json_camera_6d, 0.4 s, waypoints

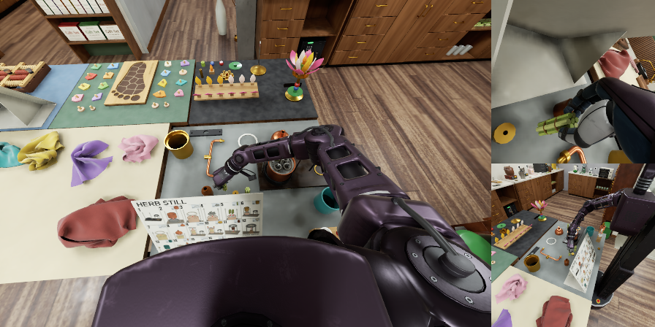R -97 89 709, -10 34 94, -83 49 -26, 17, tips 12 23 105, 20 52 105, 6 53 105, -8 34 48, -18 34 44. Base. Camera 775, 0 -47 -88
{"arm": {"position": [-0.097, 0.089, 0.709], "rotation": [0.550, 0.802, -0.232, -0.830, 0.493, -0.261], "gripper": 0.017, "thumb": [0.012, 0.023, 0.105], "index": [0.020, 0.052, 0.105], "middle": [0.006, 0.053, 0.105], "ring": [-0.008, 0.034, 0.048], "little": [-0.018, 0.034, 0.044]}, "base": [0.000, 0.000, 0.000]}

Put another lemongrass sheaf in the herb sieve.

{"arm": {"position": [-0.087, 0.073, 0.679], "rotation": [0.550, 0.802, -0.233, -0.830, 0.493, -0.262], "gripper": 0.002, "thumb": [0.015, 0.037, 0.101], "index": [0.019, 0.043, 0.103], "middle": [0.005, 0.048, 0.103], "ring": [-0.009, 0.035, 0.047], "little": [-0.018, 0.034, 0.043]}, "base": [0.000, 0.000, 0.000]}
